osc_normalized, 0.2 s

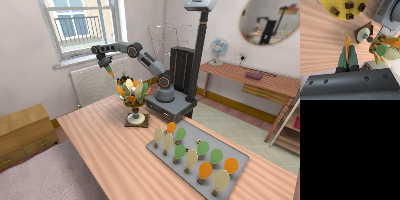R 285 -435 1113, -15 48 -86, -53 70 48, 2. Base. Camera 859 657 1573, -58 -61 -54, -72 70 -1

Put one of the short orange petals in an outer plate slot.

[-0.135, -0.072, -0.018, 0.025, -0.024, -0.237, 0.94, 0.000, 0.000, 0.000]
